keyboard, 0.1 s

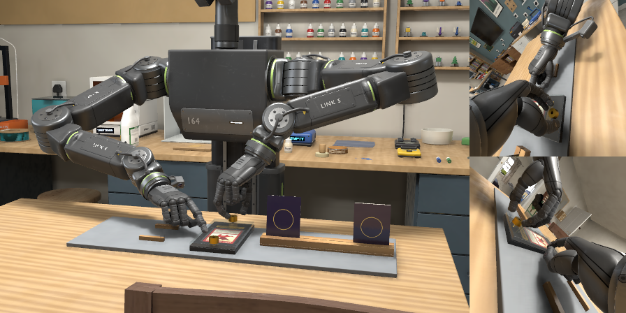R -93 349 1096, 27 89 -37, 51 -45 -73, 0, tips 28 65 79, 24 92 102, 4 34 54, -8 32 50, -19 31 46. L 0 308 1134, 2 100 2, 90 -3 44, 25, tips 13 -20 104, 20 -58 106, 5 -58 105, -8 -34 56, -18 -33 50. Base. Camera 354, 0 17 99, 100 0 0

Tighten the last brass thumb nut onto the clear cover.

L> a1 f1 q12 x1
